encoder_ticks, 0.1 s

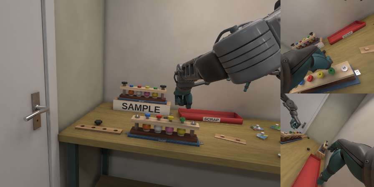R joints -29 2 30 139 72 -74 -54, 355 -261 1097, 38 32 -87, 67 55 50, 96, tips 15 -12 123, 21 106 124, 4 106 125, -13 107 122. L joints -1 69 -28 125 62 -41 -3, 392 231 1003, -3 -8 -100, -72 69 -4, 0, tips 35 -66 102, 21 -42 64, 5 -40 66, -10 -38 59. Torso joints 526. Base. Camera -74 962 1263, 70 -68 -22, -68 -73 6
1720,2072,2387,3628,2866,1211,1430,96,15,-12,123,21,106,124,4,106,125,-13,107,122,2035,2838,1725,3470,2755,1586,2016,0,35,-66,102,21,-42,64,5,-40,66,-10,-38,59,526,0,0,2048

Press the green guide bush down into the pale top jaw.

1720,2072,2387,3628,2866,1211,1430,96,15,-12,123,21,106,124,4,106,125,-13,107,122,2013,2838,1740,3484,2706,1596,2080,0,34,-65,102,21,-42,63,6,-40,64,-10,-37,58,526,0,0,2048
